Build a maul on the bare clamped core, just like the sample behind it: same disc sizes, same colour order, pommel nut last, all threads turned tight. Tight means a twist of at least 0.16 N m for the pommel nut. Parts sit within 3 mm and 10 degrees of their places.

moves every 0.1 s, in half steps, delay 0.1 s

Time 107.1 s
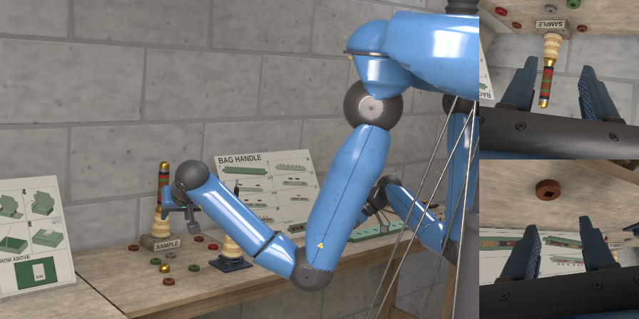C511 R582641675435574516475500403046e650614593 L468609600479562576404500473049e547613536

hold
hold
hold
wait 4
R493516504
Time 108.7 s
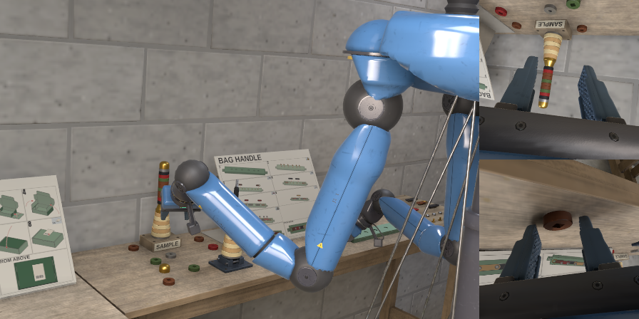C511 R579652677436575517475500403046e649615594 L468609600479562576404500473049e547613536

hold
R500500500
hold
hold
hold
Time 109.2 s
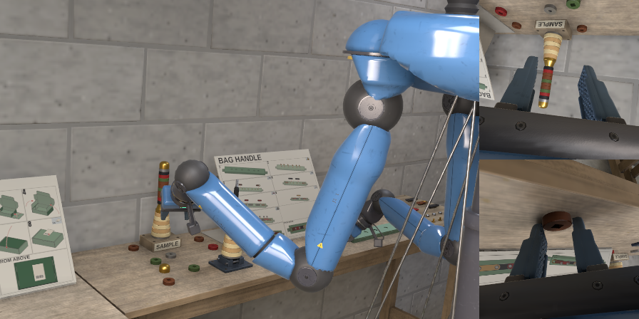C511 R579652677436575517475500403030e649615594 L468609600479562576404500473049e547613536

hold
hold
R493478496
R480454489
R462436480
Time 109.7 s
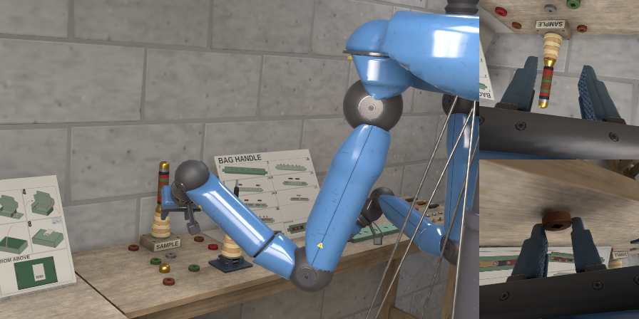C511 R578649676436575517474500403030e649615594 L468609600479562576404500473049e547613536

R444428471
R433428466
R429432463499498502500
R427432462
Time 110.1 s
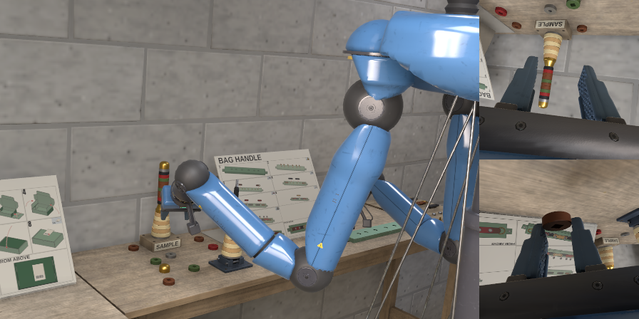C511 R565634669436575517474500403030e650615599 L468609600479562576404500473049e547613536

R427432462
R427434462500498500500
R427436462
R427436462
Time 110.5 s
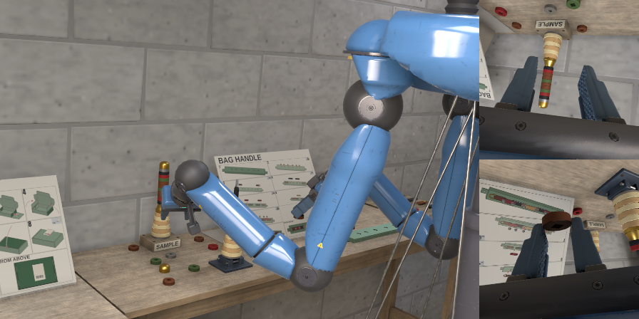C511 R549619661436575517475500403030e643616608 L468609600479562576404500473049e547613536

R428436460
R426436460
R425436462500498500500
R425438462
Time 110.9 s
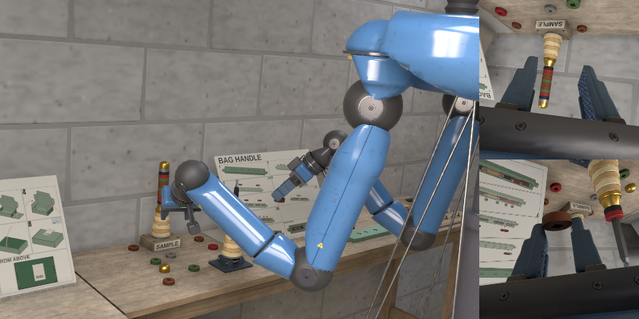C511 R533605652436575516476500403030e628614615 L468609600479562576404500473049e547613536

R426438460
R424440457499498502500
R426444460
R433454464500498500500
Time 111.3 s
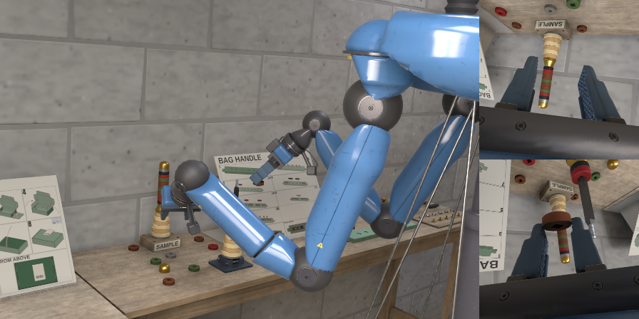C511 R516592643435575516477500403030e608608618 L468609600479562576404500473049e547613536

R440466470
R456484480
R472500490
R484504498
